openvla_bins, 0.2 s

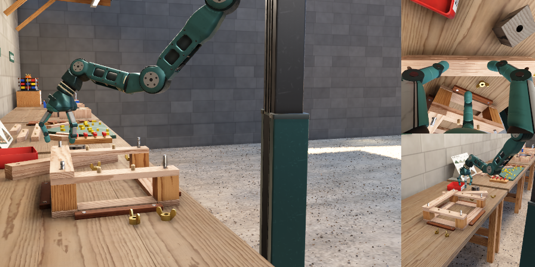R -472 15 1454, 0 99 12, 95 -4 32, 85, tips 0 -51 152, 44 25 152, -44 25 153. Base. Camera 306, 0 -99 -13

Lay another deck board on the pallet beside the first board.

128 143 130 128 128 128 146 128 128 128 128 128 128 128 128 128 128 128 128
